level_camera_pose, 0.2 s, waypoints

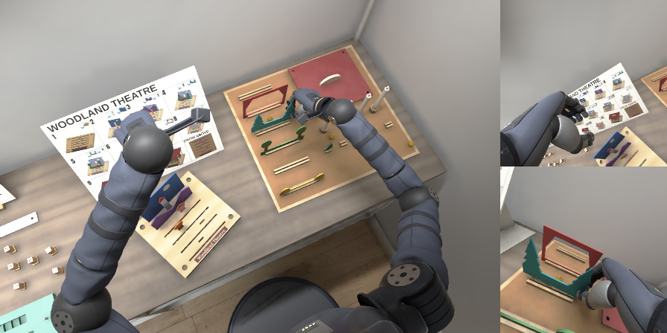R 132 1012 539, -28 96 -1, -36 -9 93, 0, tips 15 41 124, 24 54 125, 6 54 126, -10 42 57, -22 41 51. L -201 698 300, 0 100 0, 56 0 -83, 30, tips 15 -24 124, 21 -69 126, 4 -69 125, -12 -70 122, -27 -72 109. Base. Camera 1083, 0 94 33, 100 0 0
R533753385472596499464491593000t500500500i500500500m500500500r500500500l500500500 L450674325500600500556500417030t500500500i500500500m500500500r500500500l500500500 B500500500

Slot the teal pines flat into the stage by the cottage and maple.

R532750384472596498461491592000t502520492i498491496m499490495 L450674325500600500556500417029
